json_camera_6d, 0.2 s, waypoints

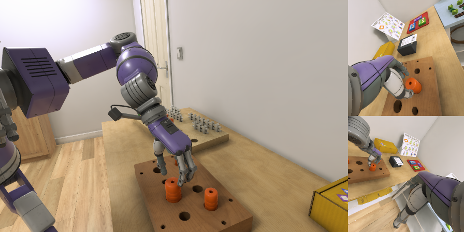R -308 23 321, 5 95 32, 84 13 -53, 96, tips 15 -12 123, 21 106 124, 4 106 125, -13 107 122. L -2 143 453, 5 94 34, -79 -17 58, 42, tips 15 -18 124, 24 -75 126, 6 -75 126, -10 -40 66. Base. Camera 391, -5 -94 -32
{"right": {"position": [-0.308, 0.023, 0.321], "rotation": [0.547, -0.298, 0.782, 0.835, 0.134, -0.533], "gripper": 0.096, "thumb": [0.015, -0.012, 0.123], "index": [0.021, 0.106, 0.124], "middle": [0.004, 0.106, 0.125], "ring": [-0.013, 0.107, 0.122]}, "left": {"position": [-0.002, 0.143, 0.453], "rotation": [-0.606, 0.295, -0.739, -0.794, -0.170, 0.584], "gripper": 0.042, "thumb": [0.015, -0.018, 0.124], "index": [0.024, -0.075, 0.126], "middle": [0.006, -0.075, 0.126], "ring": [-0.010, -0.040, 0.066]}, "base": [0.000, 0.000, 0.000]}

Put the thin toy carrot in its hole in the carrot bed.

{"right": {"position": [-0.308, 0.023, 0.321], "rotation": [0.547, -0.298, 0.782, 0.835, 0.134, -0.534], "gripper": 0.096, "thumb": [0.015, -0.012, 0.123], "index": [0.021, 0.106, 0.124], "middle": [0.004, 0.106, 0.125], "ring": [-0.013, 0.107, 0.122]}, "left": {"position": [-0.006, 0.078, 0.522], "rotation": [-0.607, 0.295, -0.738, -0.794, -0.171, 0.584], "gripper": 0.029, "thumb": [0.016, -0.026, 0.123], "index": [0.024, -0.067, 0.125], "middle": [0.006, -0.068, 0.125], "ring": [-0.010, -0.040, 0.066]}, "base": [0.000, 0.000, 0.001]}
